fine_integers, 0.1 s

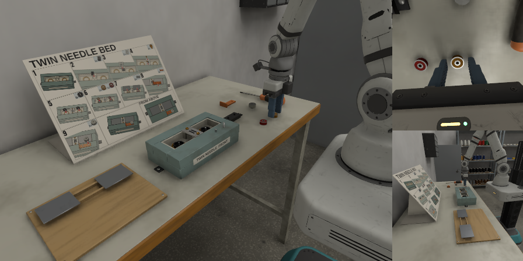R 389 -170 820, 0 0 -100, -6 -100 0, 38. Base. Camera 38 640 1229, 58 -65 -49, -76 -65 -4
38929,-17010,81993,-31389,872,-9,3777,0,0,0

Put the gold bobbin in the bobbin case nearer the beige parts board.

38952,-17015,81996,-31407,878,0,166,2,0,0
